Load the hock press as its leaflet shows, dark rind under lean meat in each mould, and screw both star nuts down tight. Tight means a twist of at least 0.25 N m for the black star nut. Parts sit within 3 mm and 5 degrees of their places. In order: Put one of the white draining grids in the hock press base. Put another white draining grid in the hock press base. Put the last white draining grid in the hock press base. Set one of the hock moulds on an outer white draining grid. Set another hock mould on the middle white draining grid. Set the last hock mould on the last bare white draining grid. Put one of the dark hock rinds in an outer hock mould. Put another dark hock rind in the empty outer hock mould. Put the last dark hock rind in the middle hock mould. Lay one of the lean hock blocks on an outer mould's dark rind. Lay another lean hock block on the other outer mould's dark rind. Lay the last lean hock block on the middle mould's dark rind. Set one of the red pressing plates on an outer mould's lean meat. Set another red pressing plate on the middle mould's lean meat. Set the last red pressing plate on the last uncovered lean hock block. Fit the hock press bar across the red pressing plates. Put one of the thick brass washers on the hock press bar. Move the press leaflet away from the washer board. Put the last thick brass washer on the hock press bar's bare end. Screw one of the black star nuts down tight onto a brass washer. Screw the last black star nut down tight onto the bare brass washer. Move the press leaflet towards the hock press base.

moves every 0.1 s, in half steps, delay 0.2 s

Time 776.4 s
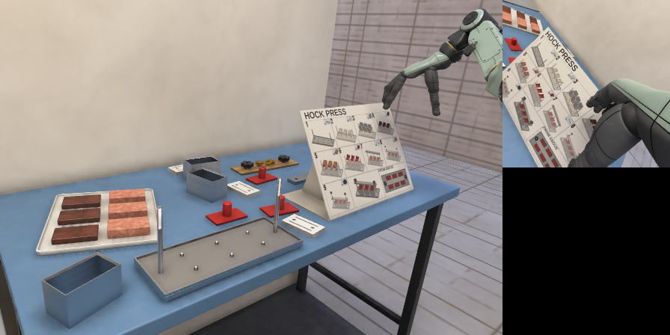C520 R621545528500600500411500546115t519487648i527625649m505626650r484626645e641519439

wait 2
Ri501500500m501500500r500488501
Ri502500500m502500500r500451492
Ri503500500m502500500r502430465
Rm502500500r503441438
Rr504473445
hold
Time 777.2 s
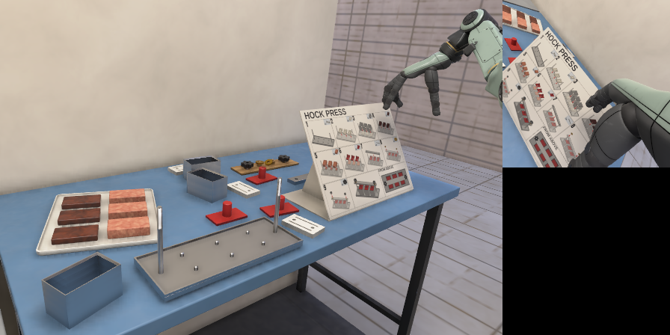C520 R621545528500600500411500546115t519487648i530625649m507626650r484563624e641519439

Rr500500491
Ri500499500
R494502489t500504501i500494501m500496500
R484508475500502500500t500505501m500495500
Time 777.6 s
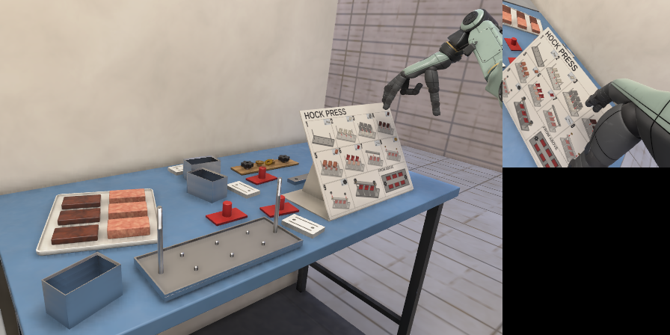C520 R621545528500600500411500546115t519487647i530625649m508626650r487549580e641519439

R472516456500504500500m500495500
R463520440500504500500t500503501m500499500
R454524427500506500500t500508502i500497501m500497501r500500498
R445528419498506501500t500502500i500499500m500498500r500499500
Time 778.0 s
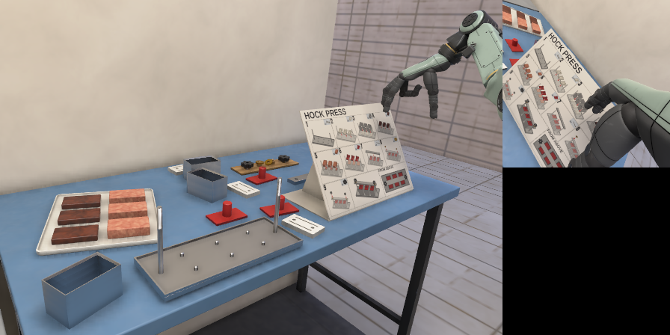C520 R617548521500600500412500548109t520492649i530619650m508621650r487549580e638529432

R439532414498506501500t500504501i500498500m500497500r500500499
R434532414498506501500t500509502i500496501m500495500r500500497
R432532418498506501500t500498499i500502500m500501500r500500501
R429532423498508501500
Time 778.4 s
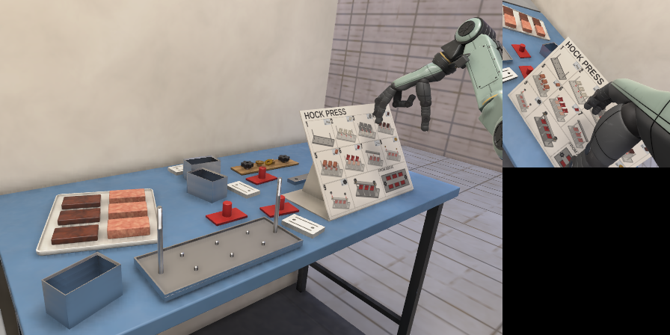C520 R604554502500600501415499552102t520496650i530617650m508618650r487548579e631545416

R425532429497508500500
R422532431498506501500m500501500
R417532435498506501500
R413532440498506501500
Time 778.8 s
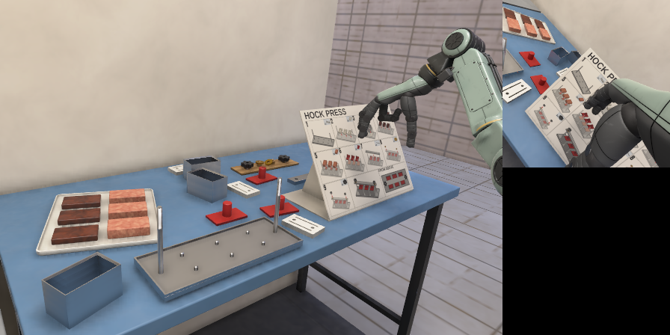C520 R588561486500600501418499557105t519494649i530619651m508619650r487548580e624554400

R411530444500506500500
R409530448501508502500
R408534453501508502500
R409540458498506501500
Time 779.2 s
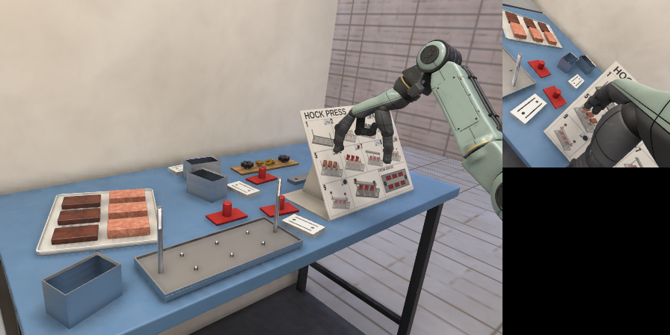C520 R569568472500600501421499561106t519494649i530619651m508619650r487548580e618559388

R413550463500504503500
R422566468501504502500
R439578475501504502500
R459588481501504502500
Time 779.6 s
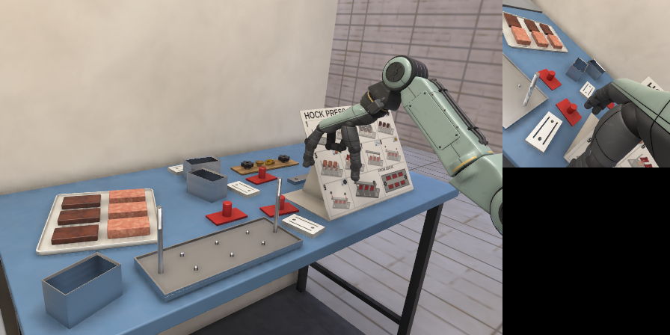C520 R549578463499600501424499565106t520494649i530619650m508619650r487548580e614560381

R477580489
R490566497
R497542500
hold
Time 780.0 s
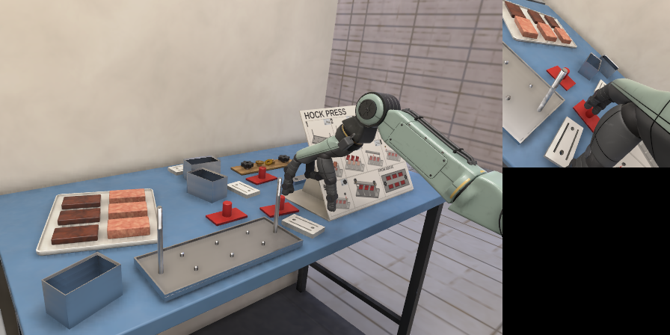C520 R540596460500600501426499567106t520494649i530619650m508619650r487548580e615562376

R501502502
hold
hold
R501512502
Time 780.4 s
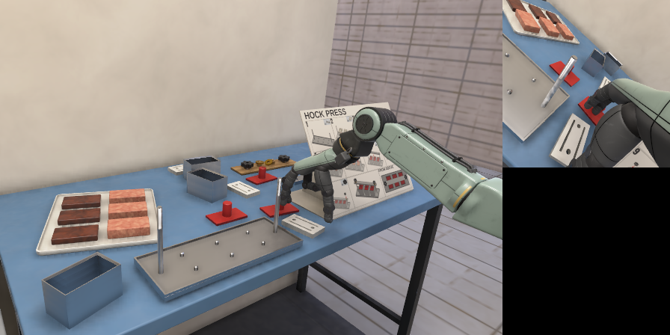C520 R540599460499600501426499567106t520494649i530619650m508619650r487548580e616562375

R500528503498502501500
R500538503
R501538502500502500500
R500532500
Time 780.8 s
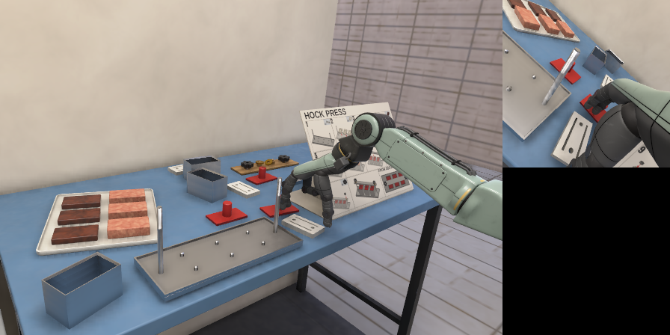C520 R540605461499600500426499567106t520494649i530619650m508619650r487548580e616562375

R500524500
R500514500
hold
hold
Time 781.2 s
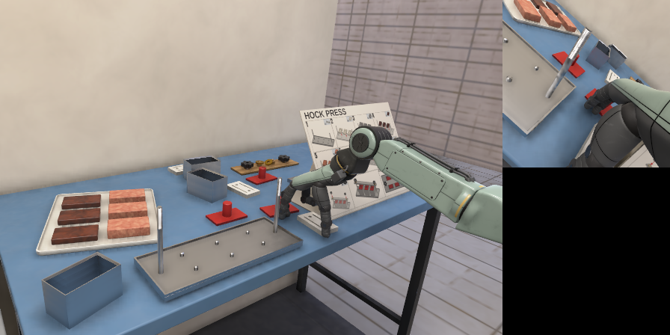C520 R540610461499600500427499568106t520494649i530619650m508619650r487548580e616562374

R500484500
R500462500
R497442500
R495430496500498500500
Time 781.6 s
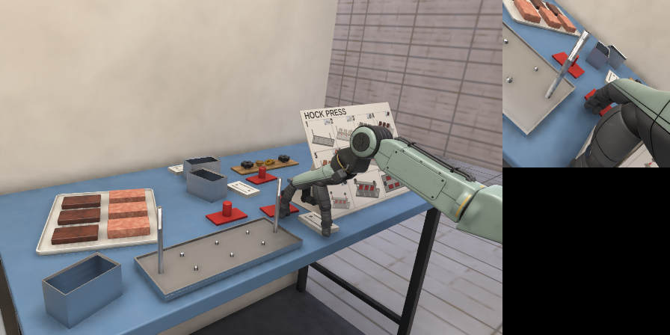C520 R540606461499600501427498568106t520494649i530619650m508619650r487548580e616562374

R484418489500496500500
R467414479499494498500
R449424468499488498500
R432440456497484500500
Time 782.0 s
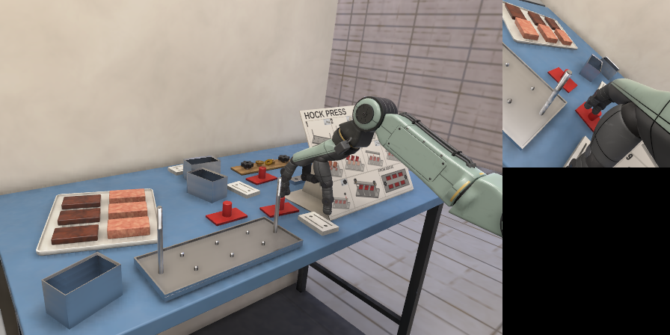C520 R537589458499600501425498566106t520494649i530619650m508619650r487548580e613561377

R422462448498482501500
R418480443500482500500
R417492442500480500500
R416498443498480501500
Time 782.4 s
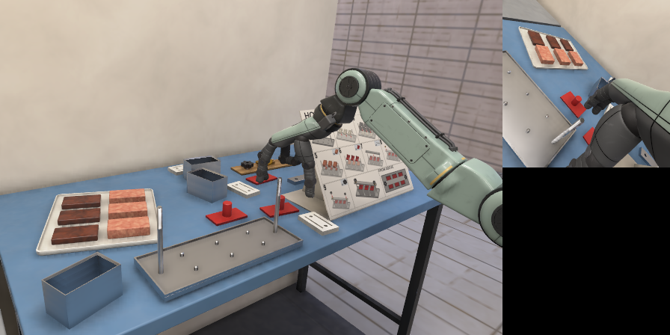C520 R520580447499600501417499556106t520494649i530619650m508619650r487548580e605559379

R420516445498482501500
R425536449498484501500
R440562460498486501500
R459578471501490502500
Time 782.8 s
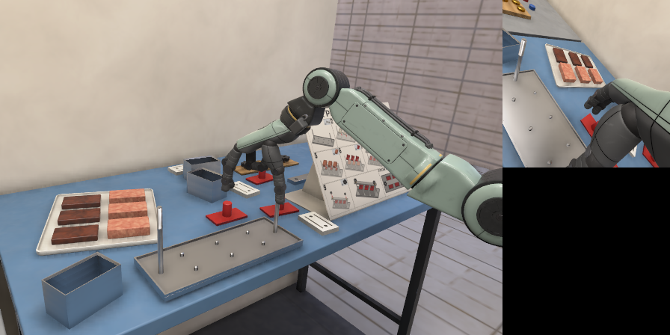C520 R502583435500600500410500543106t520494649i530619650m508619650r487548580e597557379

R478576484
R491562494500498503500
R500536500
hold
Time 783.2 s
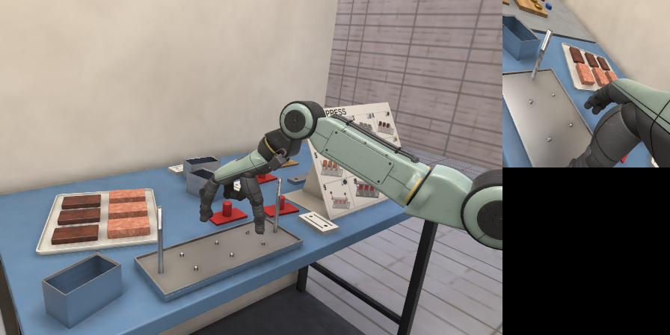C520 R496599430500600500408500539106t520494649i530619650m508619650r487548580e596557377

hold
hold
hold
R500492500e500492500
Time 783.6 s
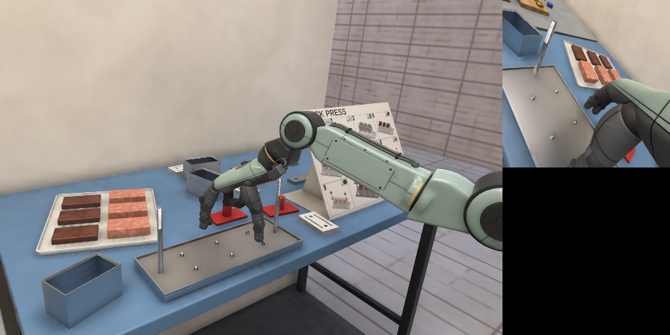C520 R496600430499600500408499539106t520494649i530619650m508619650r487548580e597557376

R500476500e500476500
R500460500e500462500
R500448500e498458501
R500450500e498458501
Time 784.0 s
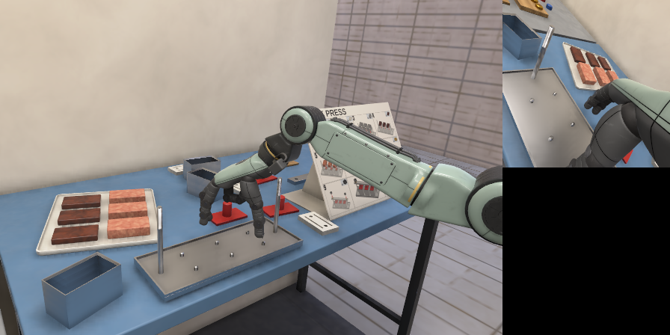C520 R496595430499600500408499539106t520494649i530619650m508619650r487548580e597553376

R500458500e500460500
R500464500e500460500
R500462500e500460500
R500466500e502460499
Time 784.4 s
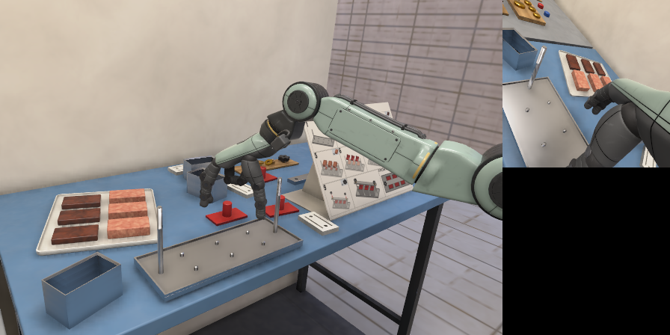C520 R496585430499600500408499539106t520494649i530619650m508619650r487548580e597543376

R500480500e502468499
hold
hold
hold
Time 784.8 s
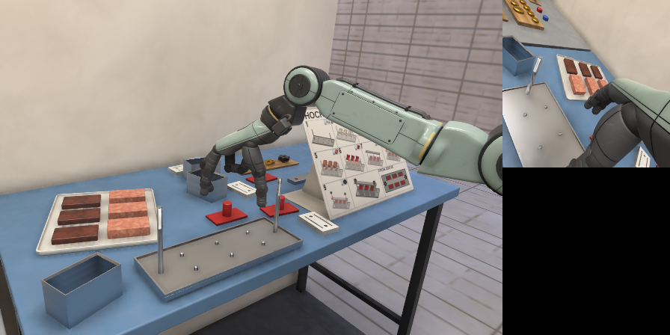C520 R496580430499600500408499539106t520494649i530619650m508619650r487548580e597537376

hold
hold
B503500498
R500498500 B511500492
B522500483
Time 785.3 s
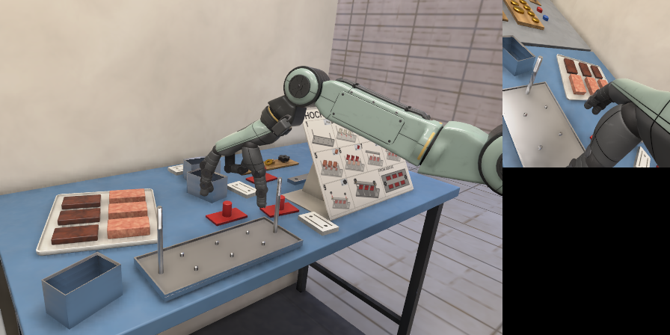C520 R496580431499600500408499539106t520494649i530619650m508619650r487548580e597537377

B532499474
R495506506 B541499467
B549498463
R500500503 B554498458
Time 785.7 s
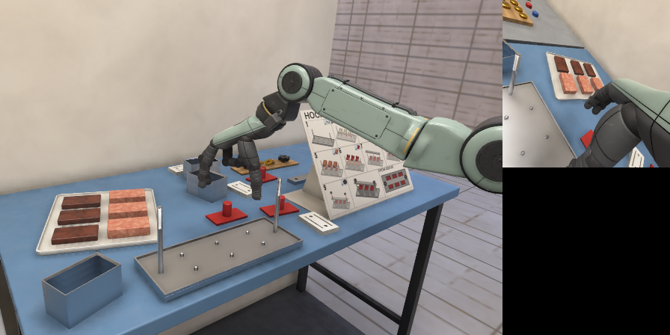C520 R492580445499600500410499544106t520494649i530619650m508619650r487548580e588537387

B556498457
B555498457
B553498459
B548498463
